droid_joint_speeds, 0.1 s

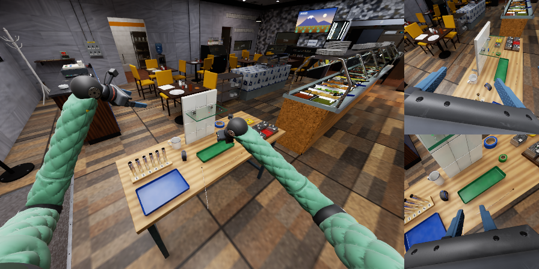R joints 44 25 -46 116 -147 91 36, 778 -8 315, 57 26 -78, 38 -92 -3, 36. L joints 28 47 6 125 -124 83 -10, 738 435 546, 83 -25 -49, -44 -84 -31, 110. Torso joints 824. Head 9 36. Camera 150 17 799, 80 12 -59, 15 -99 0

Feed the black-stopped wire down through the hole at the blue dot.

[-0.05, -0.24, -0.26, -0.28, -0.28, -0.01, 0.16, 0.68, 0.08, -0.07, -0.09, -0.06, 0.01, -0.06, -0.02, 0.00, 0.001, 0.00, 0.00]
